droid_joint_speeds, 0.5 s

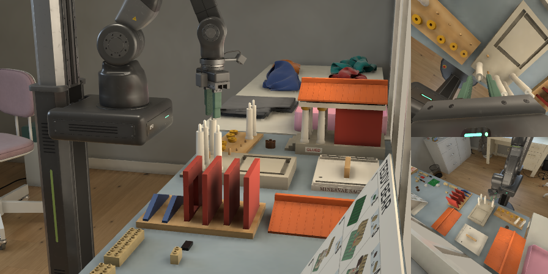R joints -9 32 127 0 21 -35, 338 -20 155, 0 0 -100, 70 -72 0, 31. Torso joints 541. Base. Camera 757 -1552 521, -27 93 -27, 96 27 -1

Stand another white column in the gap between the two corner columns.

[-0.43, -0.22, -0.13, -0.01, 0.34, 0.43, 0.71, 0.000, 0.000, 0.000, 0.000]
